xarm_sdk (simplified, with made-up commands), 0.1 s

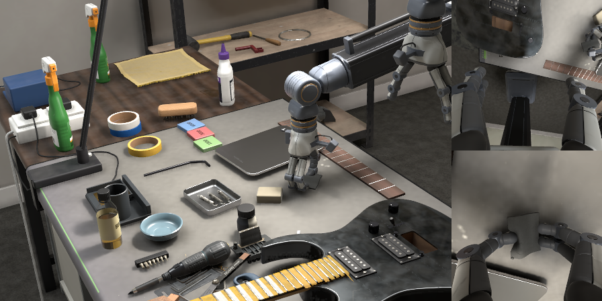R 714 -341 -1, 0 0 -100, 92 38 0, 29, tips 0 -22 128, 12 23 130, -12 24 130. L 659 -57 275, 0 0 -100, 0 -100 0, 126, tips 0 75 145, 12 -74 147, -12 -74 147. Camera 1753 818 890, -51 -73 -45, -79 60 -7
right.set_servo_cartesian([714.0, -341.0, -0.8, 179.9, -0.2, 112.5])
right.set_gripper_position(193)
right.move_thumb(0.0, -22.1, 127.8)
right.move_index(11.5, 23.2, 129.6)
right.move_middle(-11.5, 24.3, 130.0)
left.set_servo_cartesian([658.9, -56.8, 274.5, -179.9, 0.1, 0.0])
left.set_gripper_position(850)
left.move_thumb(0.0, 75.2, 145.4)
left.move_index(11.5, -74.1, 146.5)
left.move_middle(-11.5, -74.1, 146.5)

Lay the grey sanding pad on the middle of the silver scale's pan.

right.set_servo_cartesian([713.0, -341.7, -1.9, 180.1, -0.2, 112.5])
right.set_gripper_position(129)
right.move_thumb(0.0, -19.1, 127.8)
right.move_index(11.5, 20.2, 129.6)
right.move_middle(-11.5, 19.3, 129.0)
left.set_servo_cartesian([658.9, -57.0, 274.7, -179.9, 0.1, 0.0])
